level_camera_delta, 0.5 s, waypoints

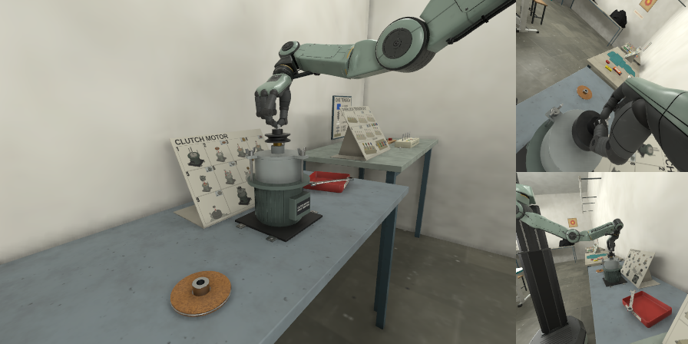R 47 47 715, -6 99 -8, -57 -10 -81, 6, tips 24 37 128, 24 70 130, 8 54 76, -13 51 67. Base. Camera 337, -1 24 97, 100 4 0

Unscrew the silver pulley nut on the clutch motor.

R501500502499561500505t499498500i499508500m500498510r500498509 B500500500
